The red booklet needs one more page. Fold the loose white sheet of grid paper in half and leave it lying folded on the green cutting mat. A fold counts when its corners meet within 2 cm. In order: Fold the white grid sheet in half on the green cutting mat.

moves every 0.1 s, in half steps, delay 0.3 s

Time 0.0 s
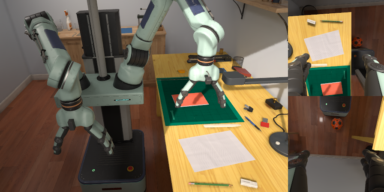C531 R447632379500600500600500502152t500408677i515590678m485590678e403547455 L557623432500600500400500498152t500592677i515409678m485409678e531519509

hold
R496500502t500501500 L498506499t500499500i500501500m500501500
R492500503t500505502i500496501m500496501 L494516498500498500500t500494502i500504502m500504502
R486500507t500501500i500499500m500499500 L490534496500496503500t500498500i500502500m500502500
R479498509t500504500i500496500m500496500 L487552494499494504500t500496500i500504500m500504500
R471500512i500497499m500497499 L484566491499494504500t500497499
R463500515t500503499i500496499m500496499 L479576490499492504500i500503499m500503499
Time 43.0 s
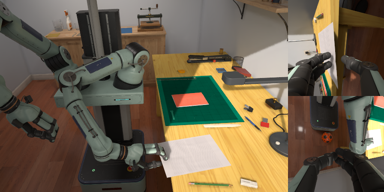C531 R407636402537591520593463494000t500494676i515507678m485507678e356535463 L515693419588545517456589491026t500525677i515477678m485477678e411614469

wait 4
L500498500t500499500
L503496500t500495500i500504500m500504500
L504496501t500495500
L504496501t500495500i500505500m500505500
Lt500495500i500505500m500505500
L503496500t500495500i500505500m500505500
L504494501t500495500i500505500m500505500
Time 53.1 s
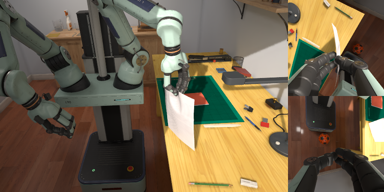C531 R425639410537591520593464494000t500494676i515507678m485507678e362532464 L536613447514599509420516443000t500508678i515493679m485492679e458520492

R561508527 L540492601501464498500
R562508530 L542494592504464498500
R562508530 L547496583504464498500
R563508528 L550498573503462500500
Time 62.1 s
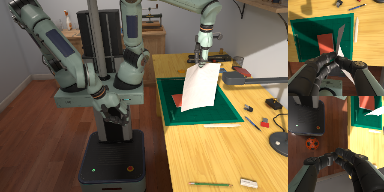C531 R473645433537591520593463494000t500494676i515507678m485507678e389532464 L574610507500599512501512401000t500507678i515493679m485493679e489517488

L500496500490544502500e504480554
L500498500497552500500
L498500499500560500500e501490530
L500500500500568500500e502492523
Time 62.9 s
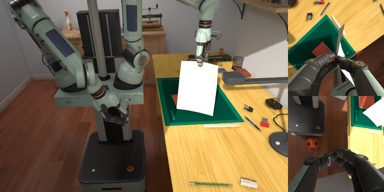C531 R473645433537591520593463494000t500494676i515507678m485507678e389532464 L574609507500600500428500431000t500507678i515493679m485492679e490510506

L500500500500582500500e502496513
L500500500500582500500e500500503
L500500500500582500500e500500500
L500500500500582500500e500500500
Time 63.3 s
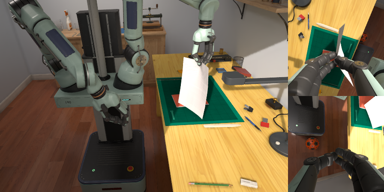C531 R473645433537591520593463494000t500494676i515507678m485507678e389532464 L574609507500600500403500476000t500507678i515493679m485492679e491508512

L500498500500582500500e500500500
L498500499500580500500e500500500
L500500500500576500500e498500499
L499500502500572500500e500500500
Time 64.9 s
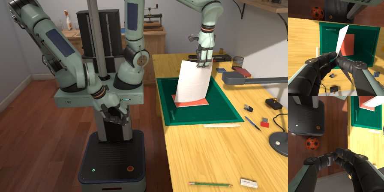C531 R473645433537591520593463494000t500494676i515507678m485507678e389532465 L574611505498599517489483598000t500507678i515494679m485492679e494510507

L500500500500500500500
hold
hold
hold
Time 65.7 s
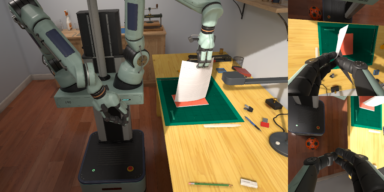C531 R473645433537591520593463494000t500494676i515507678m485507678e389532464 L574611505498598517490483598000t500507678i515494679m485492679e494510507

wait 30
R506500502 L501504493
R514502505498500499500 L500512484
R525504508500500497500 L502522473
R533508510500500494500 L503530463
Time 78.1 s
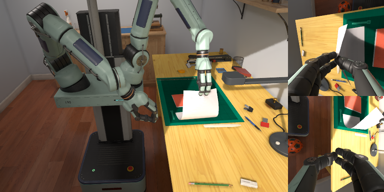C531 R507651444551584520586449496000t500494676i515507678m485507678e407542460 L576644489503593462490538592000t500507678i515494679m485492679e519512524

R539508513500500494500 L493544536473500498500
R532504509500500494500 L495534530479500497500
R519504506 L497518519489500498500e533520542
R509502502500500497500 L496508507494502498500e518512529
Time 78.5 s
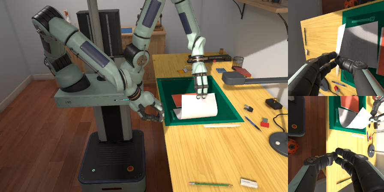C531 R517653447554582520584446496000t500494676i515507678m485507678e411545460 L574655496505583444491556582000t500508678i515494679m485492679e534517536

R509502502 L498508509494500498500
R510502504 L496512510494500500500e518514534
R510502504500500497500 L495514509495500503500e516518549
R507500504 L496510507494500500500e511518560
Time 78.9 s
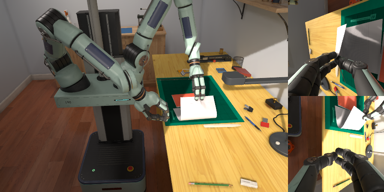C531 R520653448555581520583444496000t500494676i515507678m485507678e413546459 L574658499506579438492562578000t500508678i515494679m485492679e539520543

R507500504 L499504507493500496500e503518566
R510500504 L502502510493500496500e501516562
R510502504 L501504508493500499500e505518552
R510502504500500497500 L499506507494500500500e505520546
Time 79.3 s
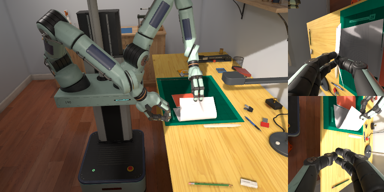C531 R522653449556580520582443496000t500494676i515507678m485507678e414547459 L573661500506576435492565575000t500508678i515494679m485492679e541524555

R511502502 L498510509493500499500e505524552
R514502505500500497500 L497514516490500499500e505540579
R523504507 L496518523484500500500e503556603
R528506511500498497500 L496522526483500498500e498566609
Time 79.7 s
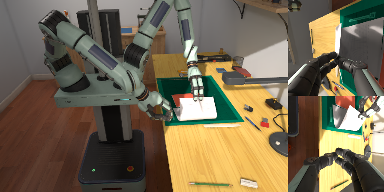C531 R524654449557580520582443496000t500494676i515507678m485507678e415548459 L573662502507572431493569572000t500508678i515494679m485492679e542528566

R528506511498498496500 L495524524483500498500e495568600
R527504508500500494500 L495526530481500497500e492576597
R532506509500500494500 L495530536479500497500e487584597
R535508515 L494534540479500500500e479588591
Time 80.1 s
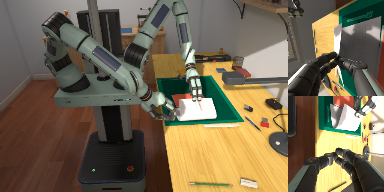C531 R529655451558579520581441497000t500494676i515507678m485507678e419551459 L572666507508564424493577564000t500508678i515494679m485492679e542541588

R539506526500500497500 L493532539482500500500e474582578
R542508537500500497500 L491530540486500498500e472568563
R547510549 L494524537e475550544
R552514562 L495520533497500500500e474534533
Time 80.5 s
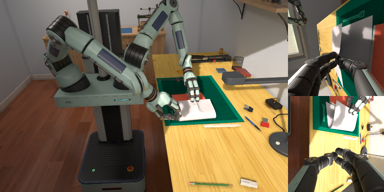C531 R536656454560577520579439497000t500494676i515507678m485507678e424554460 L571672514509552415494586551000t500508678i515494679m485492679e537560608

R557514568 L496516529e475526526
R559514570 L496514526e476522521
R559514570 L497510519e484514515
R557514568 L498506511e488510511
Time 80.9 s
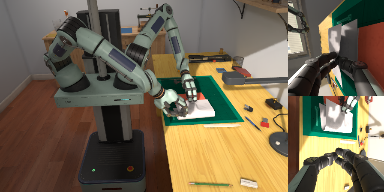C531 R547659465561577520579438497000t500494676i515507678m485507678e434556466 L570677521509547412495588546000t500508678i515494679m485492679e531568616

R559514570 Le493504505
R557512568 L500500503
R554512566
R548512558
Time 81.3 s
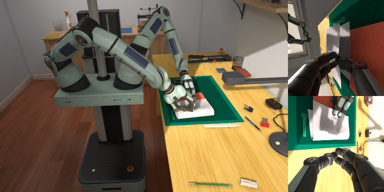C531 R559662480561577520579438497000t500494676i515507678m485507678e446559476 L569679525509547412495588546000t500508678i515494679m485492679e528571619

R537508543
R522506527
R509502511
R502500504
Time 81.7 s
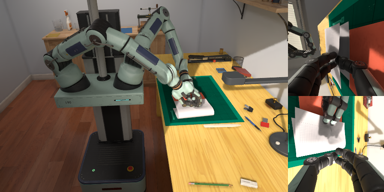C531 R570665494561577520579438497000t500494676i515507678m485507678e455563486 L569679525509547412495588547000t500508678i515494679m485492679e528571619

hold
hold
hold
hold
hold
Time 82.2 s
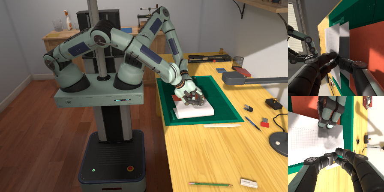C531 R572665496561577520579438497000t500494676i515507678m485507678e456563487 L569679525509547412495588547000t500508678i515494679m485492679e528571619

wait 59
R503512500504500501500 L497500497e495506506
R504526501509498502500 L495500493500498500500e488510511
R507534501511496502500 L495500490500496500500e483514514
R506532502511498502500 L495500490500494500500e480514514
R503530503509498502500 Le482512511
R502532501 Le488510508
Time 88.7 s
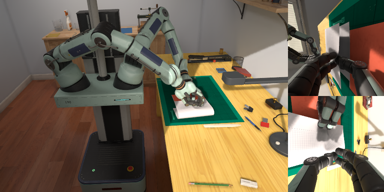C531 R573669496560577524579439496000t500494676i515507678m485507678e457569484 L569679524510547412495588547000t500508678i515494679m485492679e526573620

R500540500500500500500 L500500497e491510508
R498546499t500506497i500497498m500497498 L500500494e493510508
R498548499t500514493i500490495m500490495 L499498492e495510506
R500544500t500521488i500484492m500484492 L501498490e496510505
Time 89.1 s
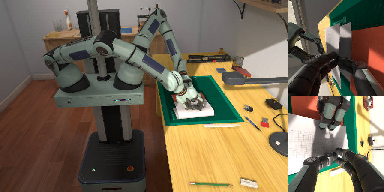C531 R574677497558576528580441494000t500494676i515507678m485507678e459576482 L568679523512547412494588546000t500508678i515494679m485492679e523575622

R499538502t500520489 L501500490e495512506
R500526500 L500500494e496510505
R500514500 Le497506503
R501504498t500516491i500487494m500487494
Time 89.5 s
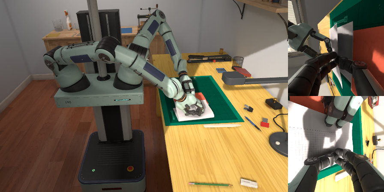C531 R574686497558576528580441494000t500497674i515506677m485506677e460582481 L569679521512547412494588546000t500508678i515494679m485492679e522577624

R507478498t500513494i500490496m500490496
R518452497t500509496i500493497m500493497
R541444496 L500498500
R556464496t500510495i500492497m500492497
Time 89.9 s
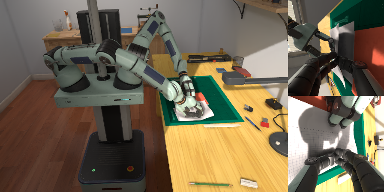C531 R574687497559576528580440494000t500497674i515506677m485506677e460583481 L569679521512547412494588546000t500508678i515494679m485492679e522578624

R562494496t500511494i500491496m500491496
R558518495t500512494
R539540494t500503498i500496498m500496498
R524550497t500513493i500489495m500489495
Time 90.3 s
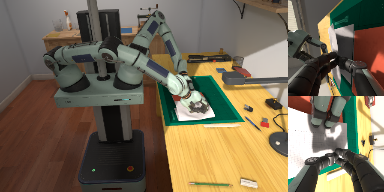C531 R583678496558576528580441494000t500497675i515506677m485506677e465586489 L569679521512547412494588546000t500508678i515494679m485492679e522578624

R510542498t500514493
R503522500t500515492i500488494m500488494
R490486499t500511494i500490496m500491496
R474456496t500508496i500493497m500494497
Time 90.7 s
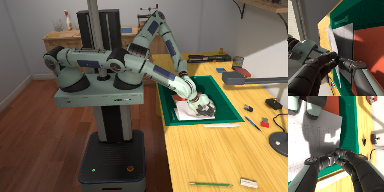C531 R591687495558576528581441494000t500497675i515506677m485506677e469601493 L569679521512547412494588546000t500508678i515494679m485492679e522578624

R458444493t500506497i500495498m500495498
R440458493t500507497i500494498m500494498e465408464
R432474493t500508496i500493497m500493497e461418466
R423484491t500509496i500492497e453428459
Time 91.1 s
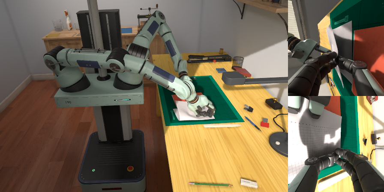C531 R588682495559576527580440494000t500497675i515506677m485506677e466589489 L569679521512547412494588546000t500508678i515494679m485492679e522578624

R411494489t500501499i500497499m500497499
R406508489
R409524489t500502499
R427542492t500502499m500498499
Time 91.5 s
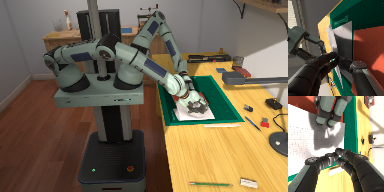C531 R572677493559576527580440494000t500497675i515506677m485506677e456573479 L569679521512547412494588546000t500508678i515494679m485492679e522578624

R454554495t500498500i500501500m500501500
R479548500t500508496i500494497m500494497
R494528500t500516492i500488494m500488494
R503494500
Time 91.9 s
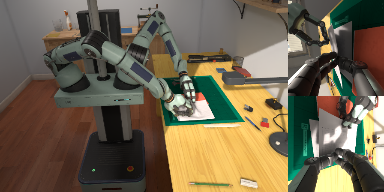C531 R555683491559576527580440494000t500496675i515506677m485506677e447573468 L569679521512547412494588546000t500508678i515494679m485492679e522578624

R511464499t500511495i500490496m500490496
R531446501t500509496i500492497m500492497
R553450503i500491496
R566478507t500510495i500490496m500491496
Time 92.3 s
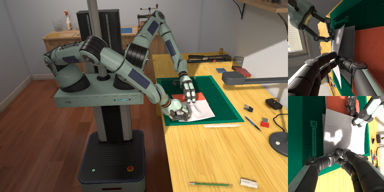C531 R554686491559576528580440494000t500498674i515506677m485506677e447573468 L569679521512547412494588546000t500508678i515494679m485492679e522578624

R568510507t500511494i500490495m500490495
R553538503t500501499i500497499m500497499
R531550501i500496499
R513546501i500496498m500496498
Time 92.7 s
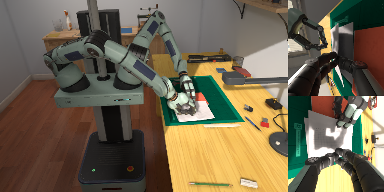C531 R565679492558576528580441494000t500498675i515506677m485506677e455574477 L569679521512547412494588546000t500508678i515494679m485492679e522578624

R503526500t500512494i500490495m500490495
R500510500t500515492i500487494m500488494
Rt500511495i500490496m500491496
Rt500507497i500493497m500494497
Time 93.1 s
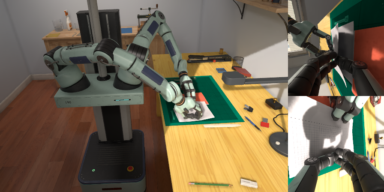C531 R572687492559576528580441494000t500497674i515506677m485506677e458583478 L569679521512547412494588546000t500508678i515494679m485492679e522578624

Rt500503499i500496498m500497499
Rt500501500i500498499m500498500
hold
hold
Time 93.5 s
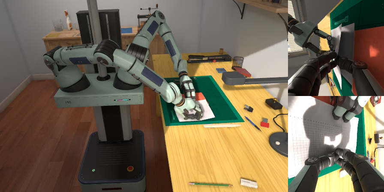C531 R571687492559576527580440494000t500498674i515506677m485506677e458583478 L569679521512547412494588546000t500508678i515494679m485492679e522578624

Lt500497498i500501499m500502498
Lt500503499i500496500m500498499
Lt500509499i500491500m500492499
Lt500511499i500489499m500491499
Lm500492500
hold
Li500498500
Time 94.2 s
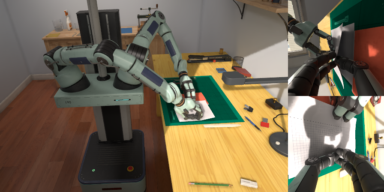C531 R572687492559576527580440494000t500498674i515508678m485507678e458583478 L569679521512547412494588546001t500513677i515489679m485489678e522578624

hold
Lt500503500i500497500m500497500
hold
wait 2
L500500503t500503500i500497500m500497500
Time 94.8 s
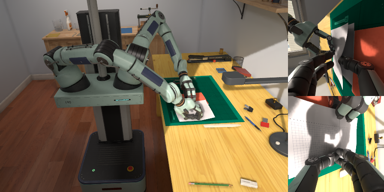C531 R572687492559576527580440494000t500498674i515508678m485507678e458583478 L569679521512547412494588546016t500520676i515481678m485482678e522578624

L499498510
R500508497 L497496521t500503500i500497500m500496500
R498508493 L496492531t500503500i500496500m500496500
R499508489 L497486534503500500500t500503500e476476500
